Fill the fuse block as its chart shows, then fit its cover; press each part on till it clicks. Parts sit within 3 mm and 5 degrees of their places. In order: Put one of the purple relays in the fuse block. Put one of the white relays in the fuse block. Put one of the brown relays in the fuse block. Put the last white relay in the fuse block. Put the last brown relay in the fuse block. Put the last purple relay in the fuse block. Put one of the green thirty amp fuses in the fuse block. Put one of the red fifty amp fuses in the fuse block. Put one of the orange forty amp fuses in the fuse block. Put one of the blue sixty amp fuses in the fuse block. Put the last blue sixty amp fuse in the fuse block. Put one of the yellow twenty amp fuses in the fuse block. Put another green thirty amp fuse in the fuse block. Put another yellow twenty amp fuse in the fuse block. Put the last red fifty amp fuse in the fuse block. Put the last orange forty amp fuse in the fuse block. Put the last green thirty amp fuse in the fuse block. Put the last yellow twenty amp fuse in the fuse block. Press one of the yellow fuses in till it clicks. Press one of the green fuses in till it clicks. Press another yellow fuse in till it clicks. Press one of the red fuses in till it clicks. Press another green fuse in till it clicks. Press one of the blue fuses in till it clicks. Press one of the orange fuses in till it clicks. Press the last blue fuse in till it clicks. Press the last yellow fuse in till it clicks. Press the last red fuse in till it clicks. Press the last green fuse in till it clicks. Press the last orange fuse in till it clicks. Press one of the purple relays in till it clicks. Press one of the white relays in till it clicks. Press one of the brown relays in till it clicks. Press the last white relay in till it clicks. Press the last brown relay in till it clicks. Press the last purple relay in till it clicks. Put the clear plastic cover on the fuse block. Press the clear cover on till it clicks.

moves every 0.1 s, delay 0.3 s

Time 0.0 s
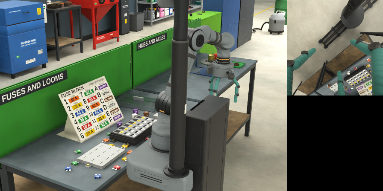C520 R596674706500600499448499415128e553588667

hold
B500498500
B500494500
B500487501
B500480501
B500473501
B500467502
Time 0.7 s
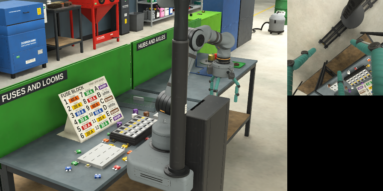C520 R596674707500600499448499415128e554588668

B500461503
B500456503
B500451502
B500446502
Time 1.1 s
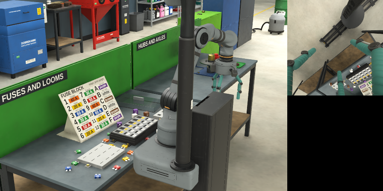C520 R602674718500600499449499414128e559588678

B499441503
B499438504
B500435504
B499432504
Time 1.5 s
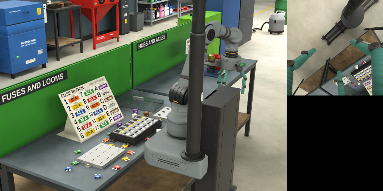C520 R613674737500600499449499414128e569588696

B498430504
B498428504
B498427504
B498426504
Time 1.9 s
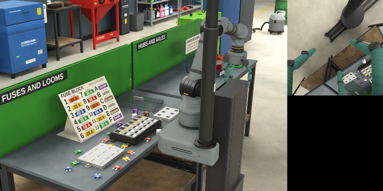C520 R626674763500600499450499413128e583588720

B498427504
B498428504
B498430503
B497432503
